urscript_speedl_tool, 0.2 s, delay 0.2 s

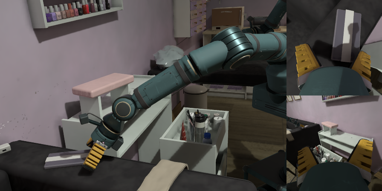R 477 230 1587, -97 7 -23, -24 -13 96, 87. L -195 444 771, -64 76 -6, -10 0 100, 87. Camera 1307, -2 32 95, 100 6 0

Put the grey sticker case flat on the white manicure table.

speedl(in_tool([0.000, 0.000, 0.000, 0.00, 0.00, 0.00]), a=5) # right
rq_move(1) # right
speedl(in_tool([0.059, 0.072, 0.087, 0.00, 0.00, 0.00]), a=5) # left
rq_move(1) # left
